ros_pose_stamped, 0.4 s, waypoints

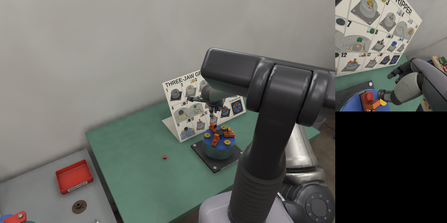R 604 -190 1025, 0 0 -100, 72 -69 0, 17, tips 12 19 104, 12 61 106, 6 36 62, -8 34 55. Base. Camera -132 173 1721, 75 -16 -64, -25 -97 -5
pose: {position: {x: 0.6045, y: -0.1899, z: 1.0252}, orientation: {x: 0.920, y: 0.392, z: -0.001, w: 0.001}}
gripper: {position: 0.0171}
thumb: {thumb_x: 0.0125, thumb_y: 0.0187, thumb_z: 0.1041}
index: {index_x: 0.0124, index_y: 0.0605, index_z: 0.1057}
middle: {middle_x: 0.0057, middle_y: 0.0362, middle_z: 0.0617}
ring: {ring_x: -0.0082, ring_y: 0.0340, ring_z: 0.0553}
base: {forward: 0.0000, left: 0.0000, turn_left: 0.000}

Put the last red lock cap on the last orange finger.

pose: {position: {x: 0.5916, y: -0.0510, z: 0.9666}, orientation: {x: 0.826, y: 0.564, z: 0.003, w: 0.004}}
thumb: {thumb_x: 0.0123, thumb_y: 0.0182, thumb_z: 0.1044}
index: {index_x: 0.0123, index_y: 0.0596, index_z: 0.1048}
middle: {middle_x: 0.0056, middle_y: 0.0364, middle_z: 0.0618}
ring: {ring_x: -0.0082, ring_y: 0.0340, ring_z: 0.0554}
base: {forward: 0.0000, left: 0.0001, turn_left: -0.001}
